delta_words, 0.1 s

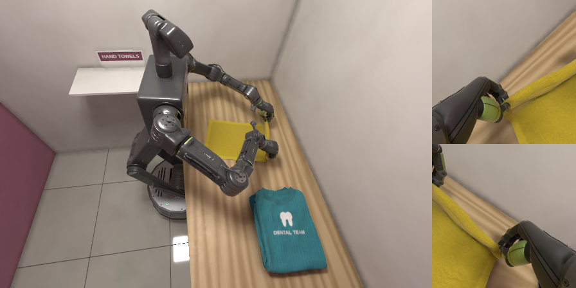R 361 939 604, 13 99 6, 99 -13 8, 0, tips 17 47 120, 22 60 125, 4 56 124, -13 52 122, -27 54 110. L 382 937 843, 16 98 -7, -98 17 11, 0, tips 18 -44 122, 24 -60 125, 5 -58 125, -13 -54 121, -28 -56 109. Base. Camera 1020, 6 82 57, 100 -7 0

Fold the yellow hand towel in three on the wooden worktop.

R left 14 away 1 tipright 1t504528482i498476489m501489495r500501500l500500500 L left 13 up 1 cw 1 tipright 1t503468480i496521491m500512495r500499500l500500500 B500500500
